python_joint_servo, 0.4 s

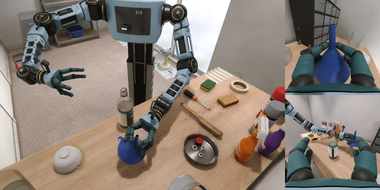R joints 84 50 -110 67 10 77 156, 531 -158 260, -5 100 -4, 100 5 -1, 112, tips 19 -64 131, 19 64 131, -19 64 131, -19 -64 131. L joints 29 23 -35 73 -136 2 -87, 705 142 147, 92 -39 -8, -36 -91 22, 12, tips 18 14 131, 19 -15 131, -19 -40 131, -19 39 131. Torso joints 813. Camera 1024 230 701, -72 -14 -68, -20 98 1
right.servo_j([1.463, 0.877, -1.915, 1.176, 0.168, 1.339, 2.721])
right.gripper.move(0.112)
right.move_thumb(0.019, -0.064, 0.131)
right.move_index(0.019, 0.064, 0.131)
right.move_middle(-0.019, 0.064, 0.131)
right.move_ring(-0.019, -0.064, 0.131)
left.servo_j([0.498, 0.402, -0.603, 1.268, -2.382, 0.030, -1.525])
left.gripper.move(0.012)
left.move_thumb(0.018, 0.014, 0.131)
left.move_index(0.019, -0.015, 0.131)
left.move_middle(-0.019, -0.040, 0.131)
left.move_ring(-0.019, 0.039, 0.131)
torso.move(0.813)

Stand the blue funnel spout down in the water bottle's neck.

right.move_thumb(0.019, -0.065, 0.131)
right.move_index(0.019, 0.065, 0.131)
right.move_middle(-0.019, 0.065, 0.131)
left.servo_j([0.485, 0.555, -0.508, 1.609, -1.873, 0.294, -1.137])
left.gripper.move(0.000)
left.move_thumb(0.018, 0.006, 0.128)
left.move_index(0.019, -0.002, 0.126)
left.move_middle(-0.019, -0.029, 0.131)
left.move_ring(-0.019, 0.028, 0.130)
